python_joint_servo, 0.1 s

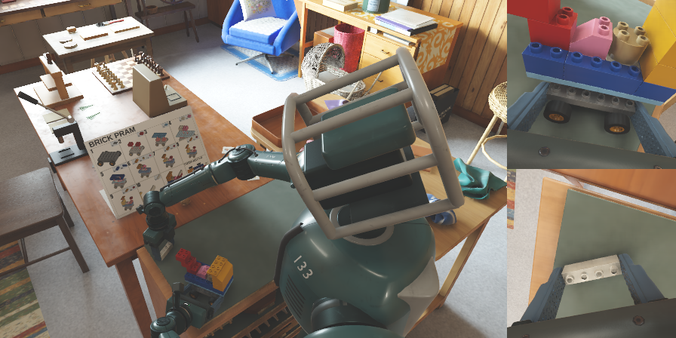R joints 58 41 -81 58 76 -67 39, 530 -352 32, 1 0 -100, -36 -93 0, 64. L joints 43 -3 -81 46 122 -50 80, 368 -193 39, -31 -84 -44, -94 34 1, 95. Torso joints 460. Base. Camera 169 450 1055, 6 -77 -64, -100 -7 -1
right.servo_j([1.020, 0.721, -1.412, 1.016, 1.325, -1.173, 0.680])
right.gripper.move(0.064)
left.servo_j([0.756, -0.053, -1.412, 0.800, 2.132, -0.881, 1.402])
left.gripper.move(0.095)
torso.move(0.460)
base.move(0.000, 0.000, 0.000)

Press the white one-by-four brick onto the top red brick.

right.servo_j([1.020, 0.720, -1.412, 1.014, 1.326, -1.173, 0.679])
right.gripper.move(0.054)
left.servo_j([0.755, -0.054, -1.414, 0.794, 2.130, -0.879, 1.402])
left.gripper.move(0.083)
